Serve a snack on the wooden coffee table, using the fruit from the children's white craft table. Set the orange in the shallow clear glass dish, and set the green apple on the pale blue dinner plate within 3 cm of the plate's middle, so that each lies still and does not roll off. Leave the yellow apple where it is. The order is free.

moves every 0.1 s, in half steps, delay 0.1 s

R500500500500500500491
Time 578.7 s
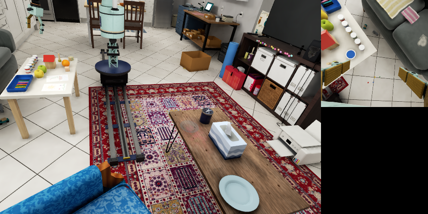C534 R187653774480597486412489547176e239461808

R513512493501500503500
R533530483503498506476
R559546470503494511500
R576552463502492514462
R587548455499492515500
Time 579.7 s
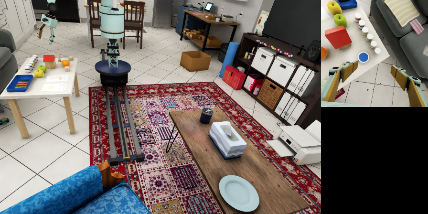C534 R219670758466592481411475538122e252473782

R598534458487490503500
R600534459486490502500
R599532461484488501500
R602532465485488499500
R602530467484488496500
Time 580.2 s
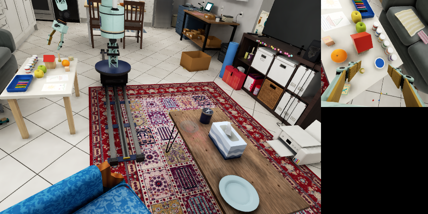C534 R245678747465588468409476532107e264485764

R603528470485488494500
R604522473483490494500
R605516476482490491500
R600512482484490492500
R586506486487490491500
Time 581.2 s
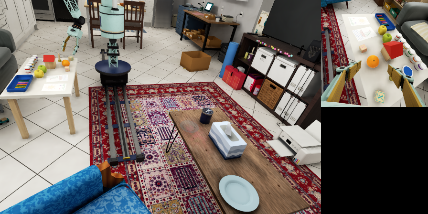C534 R282684739476582448404488525107e283504745

hold
R494522486
R491546470
R488570458
R487574455
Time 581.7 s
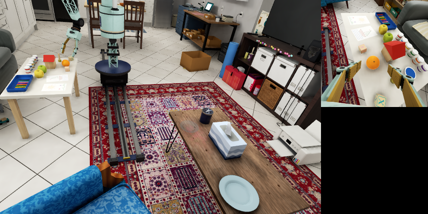C534 R281690735477582448404488525107e282508745

R485572456
R483564460
R485550468
R488538476
R495520488
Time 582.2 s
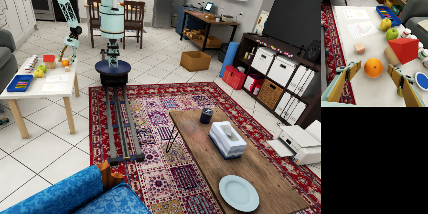C534 R277707724477582448404488525107e283522741

hold
R500500500
R500500500500500500463
hold
hold
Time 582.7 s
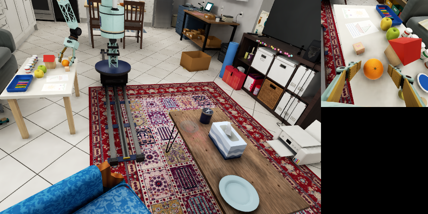C534 R276709723477582448404488525106e283525741

hold
hold
hold
hold
hold
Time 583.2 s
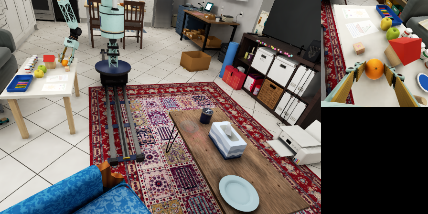C534 R276709723477582448404488525072e283525741

R500474500
R501446498
R512420495
R524418492500502500500
R540430487497504501500
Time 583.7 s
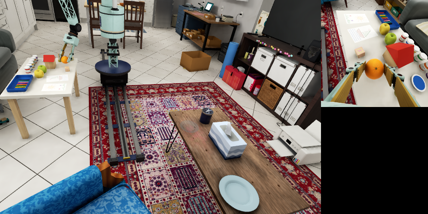C534 R278697723477582448404488525072e284515742

R544450485496504503500
R531478487
R513492496
hold
hold
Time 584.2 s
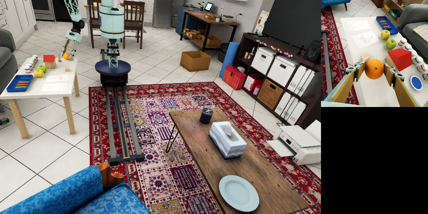C534 R285689721475581448405488527072e296505739

hold
B500503503
B500507508
B500513514
B500519521
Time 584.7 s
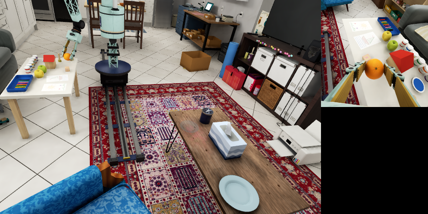C534 R288689718476581447404488526072e297505737

B501525527
B501531532
B502537537
B503542543
B505547548
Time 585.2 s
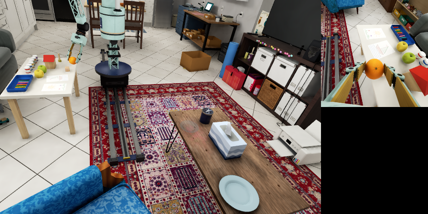C534 R311688696481581444402488515072e315506718

B507552552
B510556556
B513560560
B516564563
B520567565
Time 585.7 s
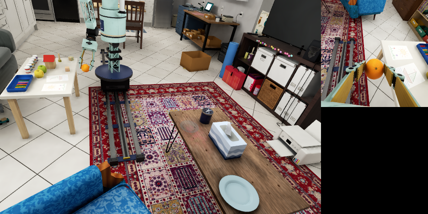C534 R354689660492581442401488496072e353505685

B525569568
B529570569
B532570570
B536569571
B540566571
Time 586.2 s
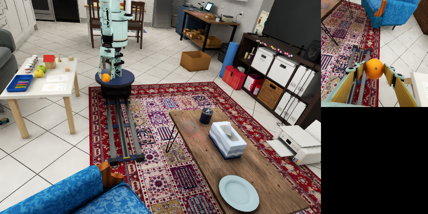C534 R409689623506581442405487472072e403505648

B543564571
B545560569
B547556568
B547552565
B547547563
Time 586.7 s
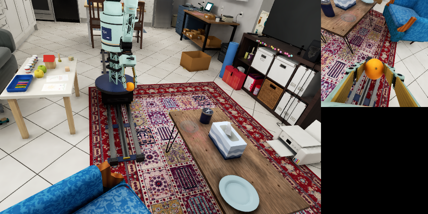C534 R464689597520581445415487449072e454505620

B546542560
B545537556
B542532552
B539527548
B535523543
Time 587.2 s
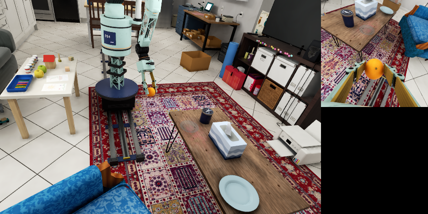C534 R506689585531581451427487433072e493505605

B532519538
B527515532
B522512527
B517509521
B513506515
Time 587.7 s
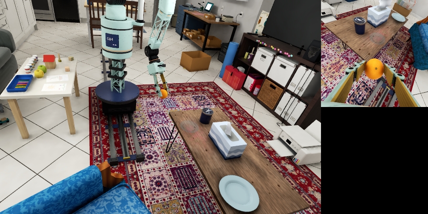C534 R529689582537581455436488425072e515505600

B508503508
hold
hold
hold
hold
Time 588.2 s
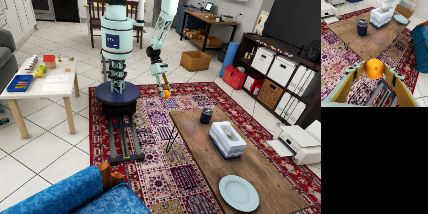C534 R532689582538581456437488423072e519505599

R521504477
R542512450
R562518428500500500500
R568518420
R574518414498500499500
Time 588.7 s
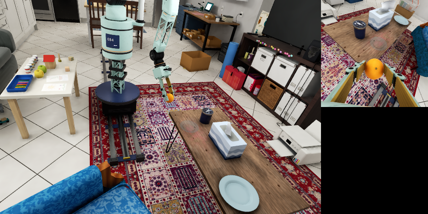C534 R541692571538581456437488423072e519506598

R575518412
R575518412
R575518412497500496500
R575520412
R574524414
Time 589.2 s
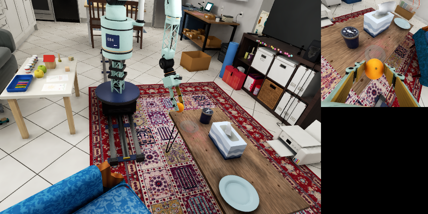C534 R560697549539581455437488423072e519511597

R573530416
R569536419
R556548435
R541554451496500495500
R523554473
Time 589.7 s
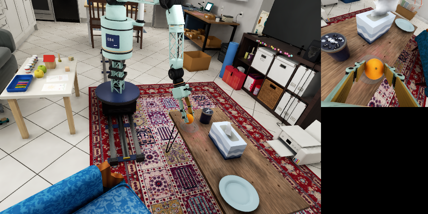C534 R577707530539581456437488423072e520525594

R509546491
R502524501496500498500
R499508502
hold
hold
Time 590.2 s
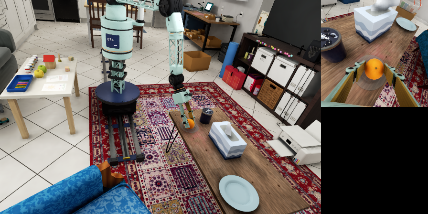C534 R579715527540579454437487424072e520536594

R500504500500500500515
hold
hold
R500500500
hold
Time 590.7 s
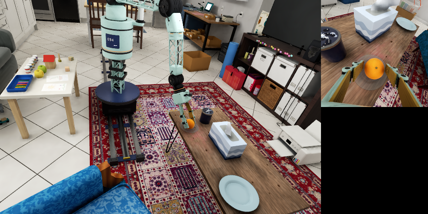C534 R579715527540579454437488424087e520536594

hold
hold
R487474516
R471446530500500500503
R450424540501498503503
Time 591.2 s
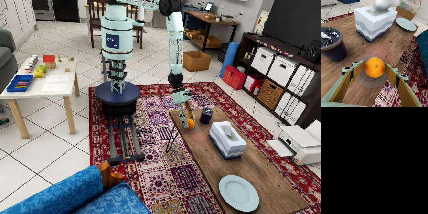C534 R577712529540579454437487424087e520535594

R433428542504496505506
R416432540506494505500
R406438537506492505506
R400444532505490507500
R397446530507490508505
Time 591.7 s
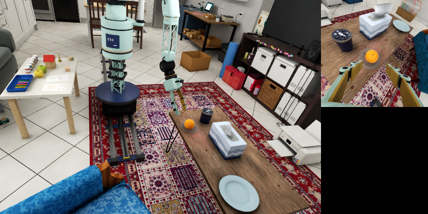C534 R558695539540581457441487421096e513512591

R395448529509490509500
R394452531509490509503
R395452529507490508500
R398452528507490508503
R407456526507492508500
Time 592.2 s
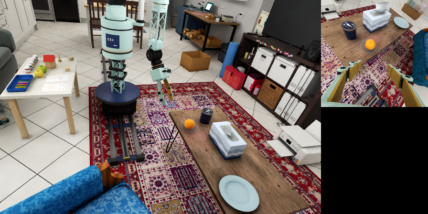C534 R531682547538585464449487415106e497493585

R424464521507492508500
R453480512
hold
hold
hold
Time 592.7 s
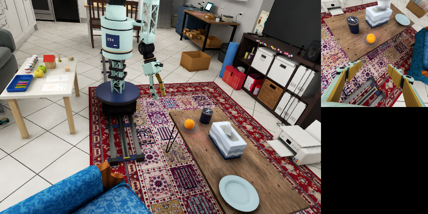C534 R518676551537587468453488413107e485484582

R500498500
B498499496
B494497489
B489495480
B484493472
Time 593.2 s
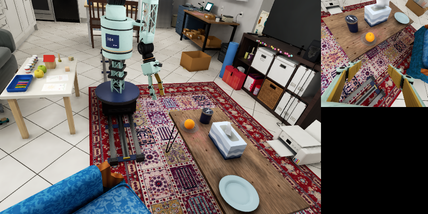C534 R515675550535588468451488414107e483483582

B479491463
B475488456
B471484449
B468481442
B464478435
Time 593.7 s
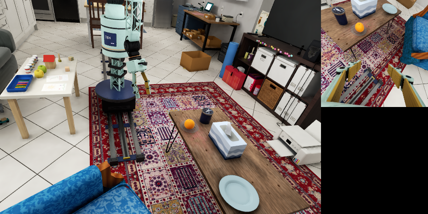C534 R484675550530588463439488422107e460483585

B461473430
B459468425
B457464421
B457460417
B458455415
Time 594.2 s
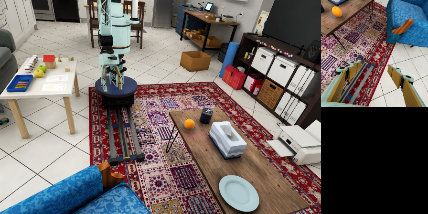C534 R426675561520588456421488440107e414483600

B459451413
B462448412
B465446412
B469444413
B473444415
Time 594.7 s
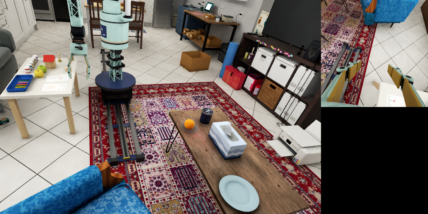C534 R355676594506588452406489467107e356483635

B478444416
B482446419
R498500499 B486449424
B490452429
B494456434
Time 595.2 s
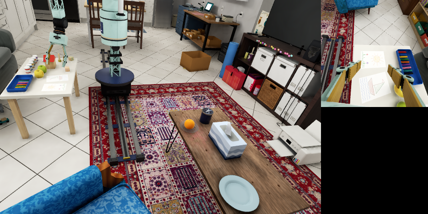C534 R292675641492588452401489495107e305483681

B496461439
B498466446
B500471453
B501476461
B501481469
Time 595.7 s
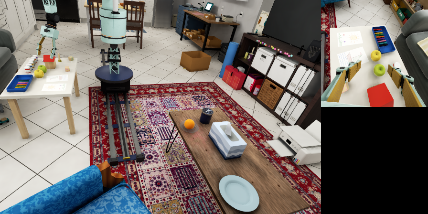C534 R253675680483587455402489515107e273483720

B501486478
B501491486
hold
hold
hold
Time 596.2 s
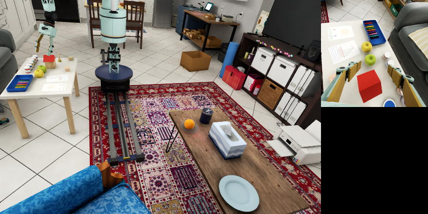C534 R243675693480587456403488521107e263483734

hold
hold
R501524489
R503548477500498500500
R504574466
